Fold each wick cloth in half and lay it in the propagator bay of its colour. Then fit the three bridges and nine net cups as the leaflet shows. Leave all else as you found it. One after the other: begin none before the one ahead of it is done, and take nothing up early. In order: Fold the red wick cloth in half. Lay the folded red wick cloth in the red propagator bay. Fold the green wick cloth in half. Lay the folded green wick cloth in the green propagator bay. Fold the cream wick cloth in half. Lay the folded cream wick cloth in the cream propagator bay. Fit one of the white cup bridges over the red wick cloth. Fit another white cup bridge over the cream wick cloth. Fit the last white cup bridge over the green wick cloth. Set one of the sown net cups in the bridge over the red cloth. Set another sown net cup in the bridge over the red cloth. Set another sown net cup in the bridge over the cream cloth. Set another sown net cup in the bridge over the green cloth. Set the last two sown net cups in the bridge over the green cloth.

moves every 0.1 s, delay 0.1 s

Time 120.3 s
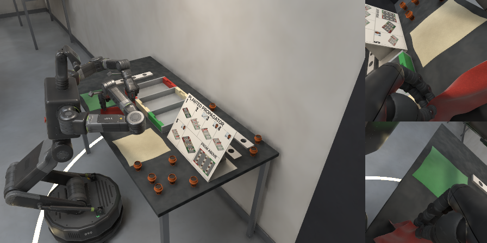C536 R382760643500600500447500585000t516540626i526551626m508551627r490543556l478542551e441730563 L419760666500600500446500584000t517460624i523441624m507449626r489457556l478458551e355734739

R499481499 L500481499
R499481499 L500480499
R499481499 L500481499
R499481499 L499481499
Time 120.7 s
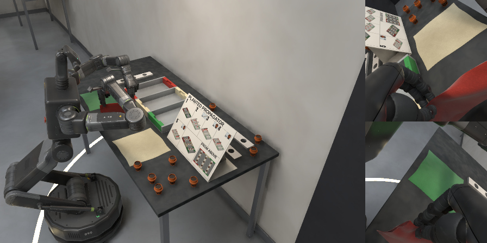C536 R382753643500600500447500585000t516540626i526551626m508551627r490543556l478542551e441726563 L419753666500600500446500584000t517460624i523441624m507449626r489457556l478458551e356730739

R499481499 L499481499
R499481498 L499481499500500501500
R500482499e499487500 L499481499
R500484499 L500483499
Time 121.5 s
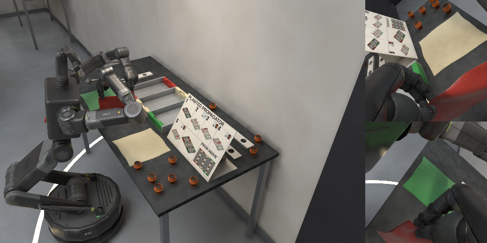C536 R382741643500600500447500585000t516540626i526551626m508551627r490543556l478542551e440718565 L419741666500600500446500584000t517460624i523441624m507449626r489457556l478458551e359725737

hold
hold
hold
hold
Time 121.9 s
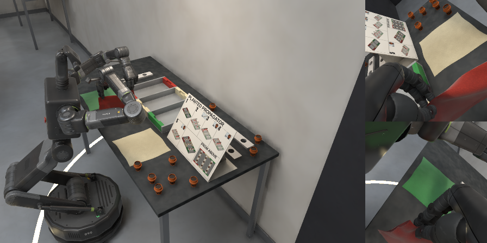C536 R382740643500600500447500585000t516540626i526551626m508551627r490543556l478542551e440717565 L419740666499600500446500584000t517460624i523441624m507449626r489457556l478458551e359724737

hold
hold
hold
hold
hold
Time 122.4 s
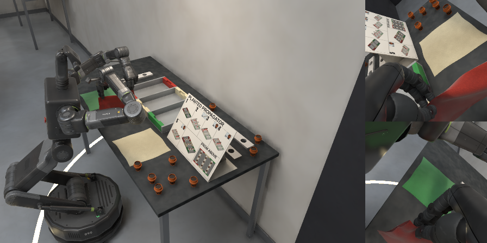C536 R382740643500600500447500585000t516540626i526551626m508551627r490543556l478542551e440717565 L419740666500600500446500584000t517460624i523441624m507449626r489457556l478458551e359724737

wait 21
B501503500
B503512500
B507525500
B510537500
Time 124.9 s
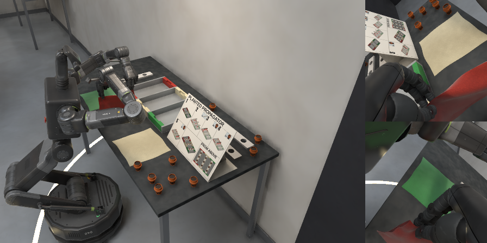C536 R382740644500600501447499585000t516540626i526551626m508551627r490543556l478542551e440717567 L419740667499600500446499584000t517460624i523441624m507449626r489457556l478458551e359724739

L499500506 B513547500
B515554500
R499499499 B516558500
B515556500
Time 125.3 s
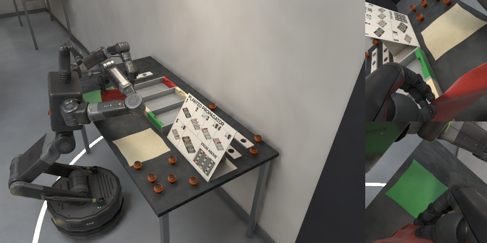C536 R380740665500600500447500585000t516540626i526551626m508551627r490543556l478542551e438717587 L417740688499600500446500584000t517460624i523441624m507449626r489457556l478458551e357724759

B515553500
B513547500
B510539500
B507527500
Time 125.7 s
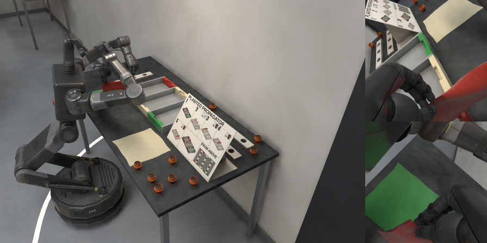C536 R378740689500600500447500585000t516540626i526551626m508551627r490543556l478542551e436717610 L415740713500600500446500584000t517460624i523441624m507449626r489457556l478458551e355724783

B504514500
hold
hold
hold
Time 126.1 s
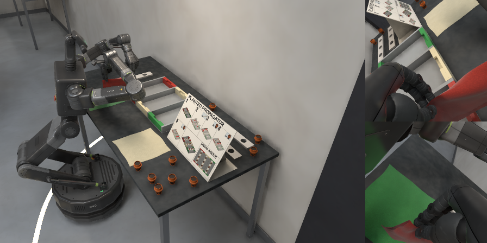C536 R377740696500600500447500585000t516540626i526551626m508551627r490543556l478542551e436718617 L414740720500600500446500584000t517460624i523441624m507449626r489457556l478458551e355724791

hold
hold
hold
hold
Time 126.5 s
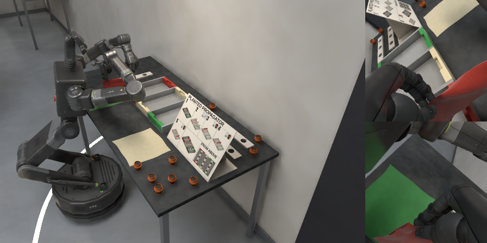C536 R377740696500600500447500585000t516540626i526551626m508551627r490543556l478542551e436717618 L414740720500600500446500584000t517460624i523441624m507449626r489457556l478458551e354724791

hold
hold
hold
hold
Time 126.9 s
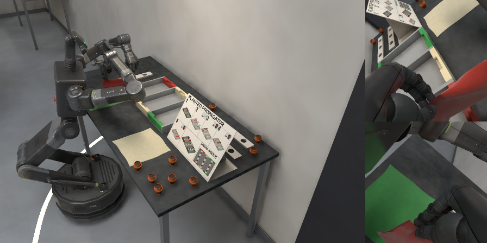C536 R377740696500600500447500585000t516540626i526551626m508551627r490543556l478542551e436717618 L414740720500600500446500584000t517460624i523441624m507449626r489457556l478458551e354724791

R502499503 L502499503
R505499507 L505499508
R508499513 L508499513
R511499517 L511499517
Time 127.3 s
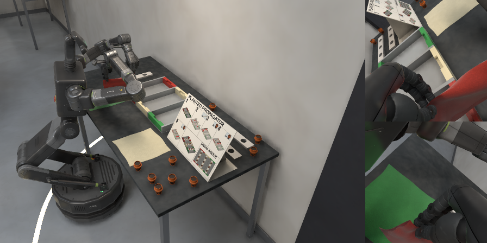C536 R378740697500600500447500585000t516540626i526551626m508551627r490543556l478542551e436718619 L415740721500600500446500584000t517459624i523441624m507449626r489457556l478458551e354725791

R513500520 L513499519
R514500521 L514499521
R514499521 L514499521
R514498521 L514499522
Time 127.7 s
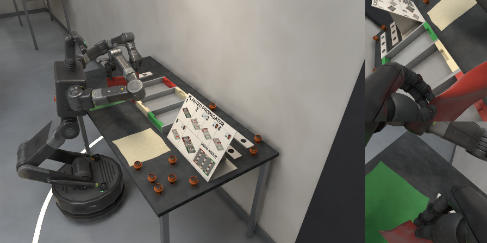C536 R383741705500600500447500585000t516540626i526551626m508551627r490543556l478542551e435719624 L420740729499600500446500584000t517459624i523441624m507449626r489457556l478458551e354726791

R514499522 L514499521
R514499522 L514498521
R515499521 L514498521
R514499521 L514499522
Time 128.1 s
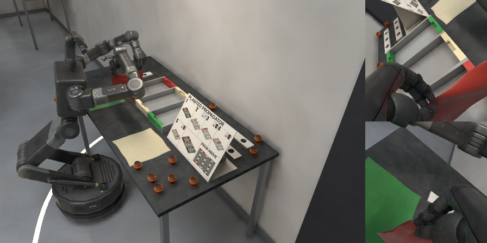C536 R389741714500600500447500585000t516540626i526551626m508551627r490543556l478542551e434720630 L426740738499600500446500584000t517459624i523441624m507449626r489457556l478458551e355726791

R514499521 L515499521
R514498521 L514499521e505496497
R515498521 L514498521
R514499521 L514498522
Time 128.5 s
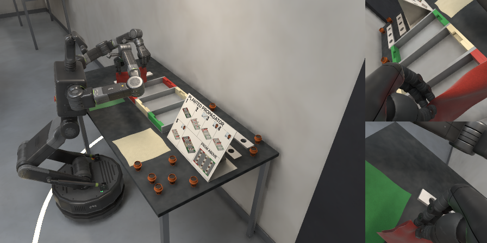C536 R395740723500600500447500585000t516540626i526551626m508551627r490543556l478542551e433720636 L432740747499600500446500584000t517459624i523441624m507449626r489457556l478458551e357726790

R514499521e494497517 L514499521
R514499522e493496518 L515499521
R514498522 L515498521
R514499521 L514498521
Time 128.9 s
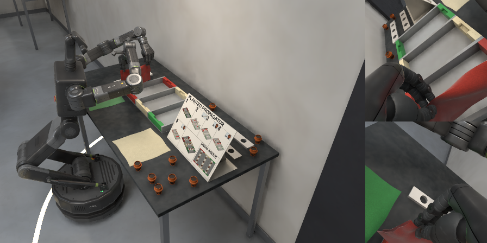C536 R401740733499600500447500585000t516540626i526551626m508551627r490543556l478542551e431719643 L438740756499600500446500584000t517459624i523441624m507449626r489457556l478458551e360724788

R514499521e492493516 L514498521
R514499521e491487515 L514499521
R513498520e489483517 L513499520
R512498518e489486516 L512498518501500499500
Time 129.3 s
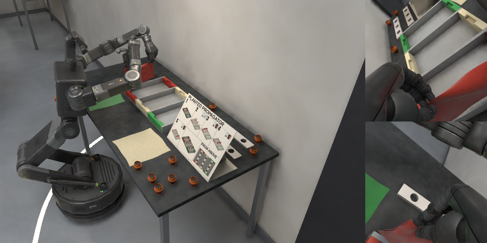C536 R407741742500600500447500585000t516540626i526551626m508551627r490543556l478542551e427716649 L444740765499600500446500584000t517459624i523441624m507449626r489457556l478458551e364723784

R510498514e490489515 L510497514
R507499510e492493512 L507499510
R504498505 L504499505
L500499501
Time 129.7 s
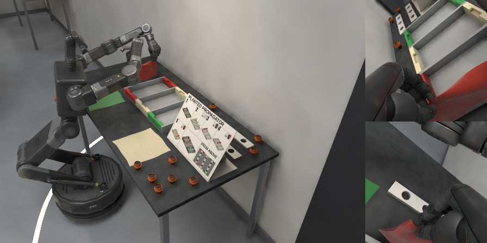C536 R411740748500600500447500585000t516540626i526551626m508551627r490543556l478542551e424711654 L449740772500600500446500584000t517459624i523441624m507449626r489457556l478458551e369720780

L499499499
hold
hold
hold
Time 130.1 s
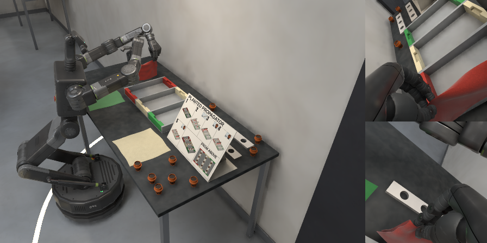C536 R411740749500600500447500585000t516540626i526551626m508551627r490543556l478542551e423711655 L449740773500600500446500584000t517459624i523441624m507449626r489457556l478458551e369719780

hold
L499498497
hold
hold
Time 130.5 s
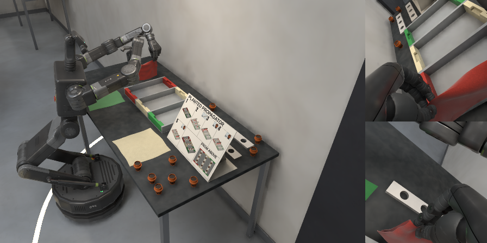C536 R412740749500600500447500585000t516540626i526551626m508551627r490543556l478542551e423711655 L449740772500600500446500584000t517459624i523441624m507449626r489457556l478458551e369719780

hold
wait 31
R500501498 L499501498
R500503498e500498501 L499503498
R500507498e501499499 L499507498
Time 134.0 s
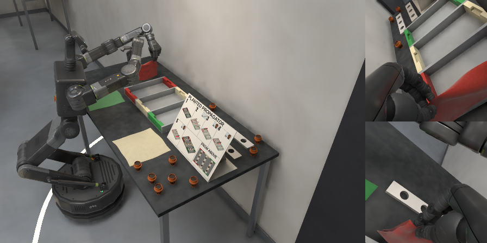C536 R412741749500600500447500585000t516540626i526551626m508551627r490543556l478542551e423711655 L449740772500600500446500584000t517459624i523441624m507449626r489457556l478458551e369719780

R500508498e501499499 L499509498
R500511498e501500499 L499511498
R500511498e501500498 L500511498
R500512497e502502498 L500512498
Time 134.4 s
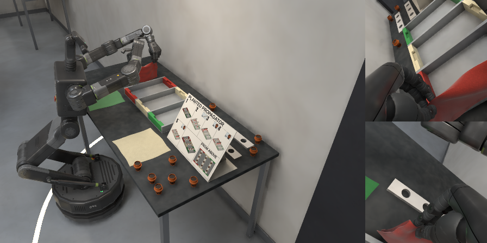C536 R412744749500600500447500585000t516540626i526551626m508551627r490543556l478542551e424711654 L449744772500600500446500584000t517459624i523441624m507449626r489457556l478458551e368722781

R500512497e502502498 L500512497
R501511496 L501511496
R502510496 L501510496499500500500
R502510494 L501510495
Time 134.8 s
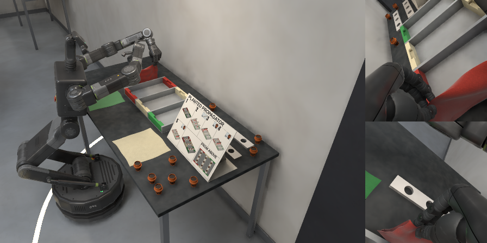C536 R412749748500600500447500585000t516540626i526551626m508551627r490543556l478542551e425711652 L450749771500600500446500584000t517459624i523441624m507449626r489457556l478458551e368725782

R503510493 L502510493
R504509492 L503508492
R504508491 L504508491
R504507490 L505508490
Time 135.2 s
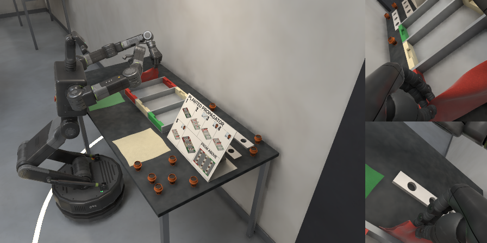C536 R414754746500600500447500585000t516540626i526551626m508551627r490543556l478542551e427714650 L451754770500600499446501584000t517459624i523441624m507449626r489457556l478458551e368728782

R504508490 L505508490
R505508490 L505507490
R505508491 L504507490
R505507491 L504508490
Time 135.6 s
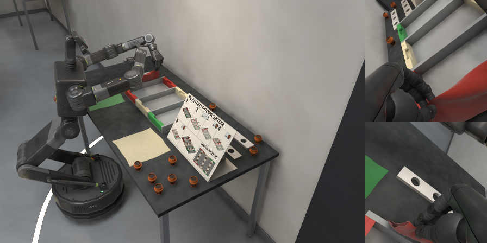C536 R416757743500600500447500585000t516540626i526551626m508551627r490543556l478542551e429716646 L453757766500600499446501584000t517459624i523441624m507449626r489457556l478458551e369729781

R505507490 L504508491
R505507490 L505507490
R504508490 L505506490
R505507490 L505507489e505500495
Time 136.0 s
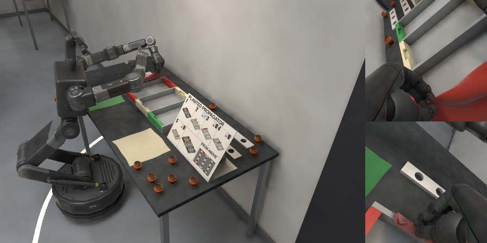C536 R418761739500600500447500585000t516540626i526551626m508551627r490543556l478542551e430718643 L455761763500600499446500584000t517459624i523441624m507449626r489457556l478458551e371731779

R505507490 L504507490
R505507490 L504506490
R505507489 L504507490
R506506489 L505507489
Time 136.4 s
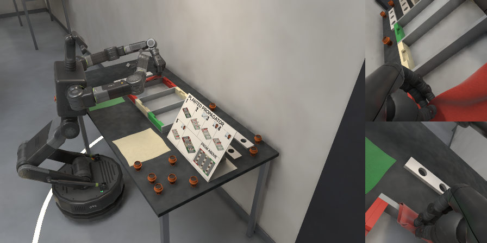C536 R420764736500600500447500585000t516540626i526551626m508551627r490543556l478542551e432720640 L457764759500600499446500584000t517459624i523441624m507449626r489457556l478458551e372732778

R506506489 L506506489
R505506489 L506505489
R505506489 L505505489
R505506489 L505506489
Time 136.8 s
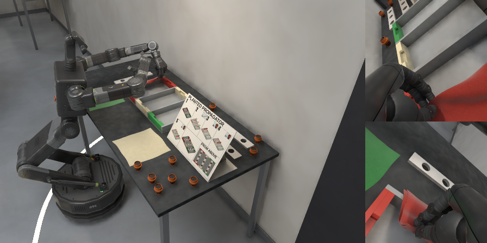C536 R422767732500600500447500585000t516540626i526551626m508551627r490543556l478542551e433722636 L460767756500600499446501584000t517459624i523441624m507449626r489457556l478458551e374733776

R505506490 L505506489
R505506490 L505506490
R506506489 L505506490
R505506489 L505506489
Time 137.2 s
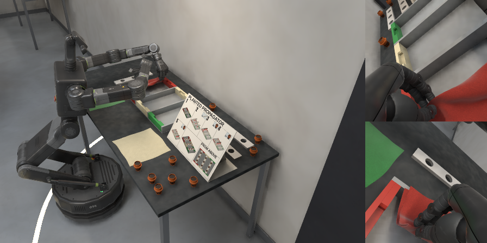C536 R425770728500600500447500585000t516540626i526551626m508551627r490543556l478542551e434724632 L462770752500600499446501584000t517459624i523441624m507449626r489457556l478458551e376735774

R506506489 L505505488
R506505489500499499500 L505505489
R506505489 L506504489
R506505489 L506505489
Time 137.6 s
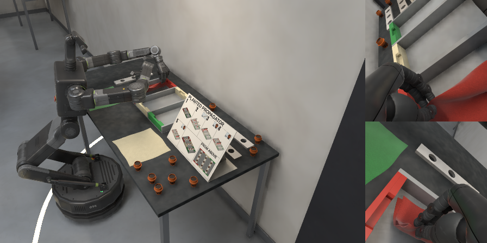C536 R427772724500600500446500584000t516540626i526551626m508551627r490543556l478542551e435726629 L464773748500600499446501584000t517459624i523441624m507449626r489457556l478458551e378736771

R506505489 L505504489
R505504489 L505505489
R505504489 L505504489
R505504489 L505504489
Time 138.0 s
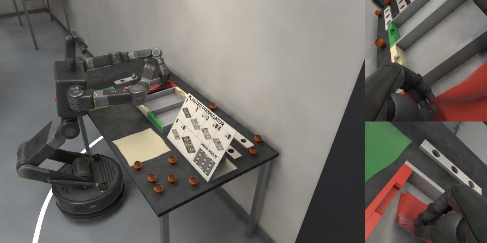C536 R430775720501600500446500584000t516540626i526551626m508551627r490543556l478542551e436728625 L467775744500600499446500584000t517459624i523441624m507449626r489457556l478458551e380737768

R505504490 L504504490
R504503492 L503503492
R502502495e501499498 L502502494
R501501497 L501500496
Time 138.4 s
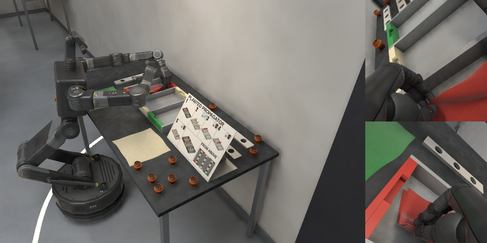C536 R432777717501600500446500584000t516540626i526551626m508551627r490543556l478542551e436729622 L469777740500600499446500584000t517459624i523441624m507449626r489457556l478458551e382738765

hold
hold
R499498499
hold
hold
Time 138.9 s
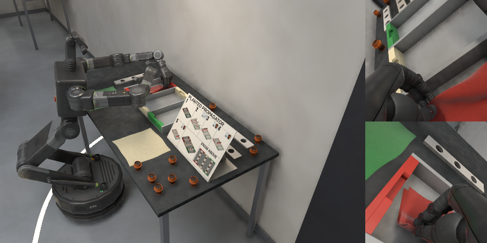C536 R433777716500600500446500584000t516540626i526551626m508551627r490543556l478542551e436729621 L470777740500600499446500584000t517459624i523441624m507449626r489457556l478458551e383738765

hold
L499499500
hold
L498499500
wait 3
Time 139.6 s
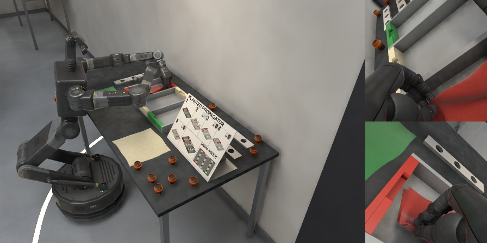C536 R433777716500600500446500584000t516540626i526551626m508551627r490543556l478542551e436729621 L469777740500600499446501584000t517459624i523441624m507449626r489457556l478458551e383738765

R499499499501500501500 L499499499503500500500
R500499499503501502500 L500498498505500501500
R500499498506501504500 L500497498507500501500e504490495
R500499497507500505500 L499497497509499501500
R500500497508500505500 L499497497511499501500
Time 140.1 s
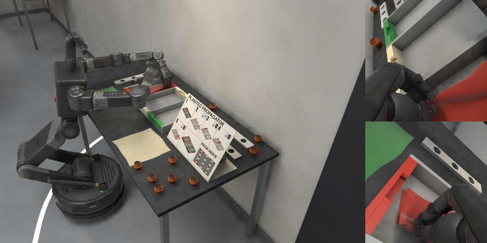C536 R433777716498600504447496585000t516540626i526551626m508551627r490543556l478542551e437731619 L470777740499600505446495584000t517459624i523441624m507449626r489457556l478458551e384736764

R501500497509500505500 L499498497512499501500
R500500497509500506500 L500497498512499501500
R501500497509500506500 L500497497512499502500
R500500497509500506500 L500497497512499502500
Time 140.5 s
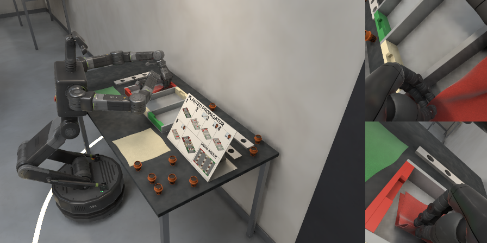C536 R433777716491598515447482583000t516540626i526551626m508551627r490543556l478542551e436737614 L470777740497598520445482582000t517459624i523441624m507449626r489457556l478458551e385733763

R501500497510500506500 L499498497512498501500
R500500497510500506500 L499498497512499501500
R500501498509500506500 L499498498512499501500
R500501498508500505500 L500498498511499502500
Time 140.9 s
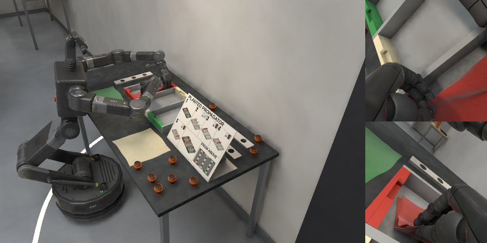C536 R433778715482594528450467580000t516540626i526551626m508551627r490543556l478542551e435744610 L470776739495593536444468576000t517459624i523441624m507449626r489457556l478458551e387730760

R500500498508500505500 L499499498510499502500
R500500498506500504500 L499498498508499501500
R500500498505500503500 L499498499506499500500
Re499502499
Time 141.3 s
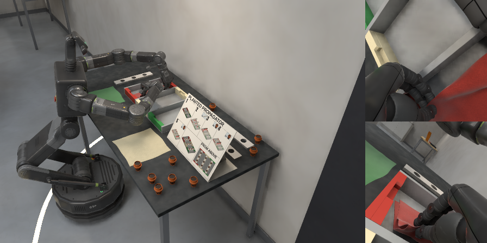C536 R433778715476590538452456576000t516540626i526551626m508551627r490543556l478542551e434750607 L470776739492587548444456570000t517459624i523441624m507449626r489457556l478458551e389727756

L499498500501500500500
hold
hold
hold
